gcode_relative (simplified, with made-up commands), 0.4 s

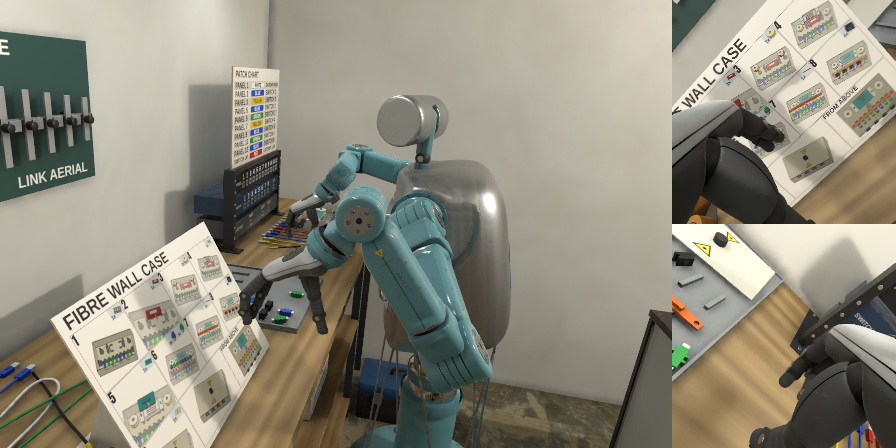R 442 -127 100, 1 0 -100, 100 4 1, 31, tips 15 15 124, 15 79 125, 6 44 74. L 271 541 199, 0 0 -100, -100 0 0, 96, tips 15 12 123, 21 -106 124, 4 -106 125. Base. Camera 79 1179 574, 18 -94 -30, -97 -22 8

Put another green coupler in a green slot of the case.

T1 G91 G1 X-24.7 Y92.3 Z-1.7 A0.0 B0.0 C0.0 S31.1
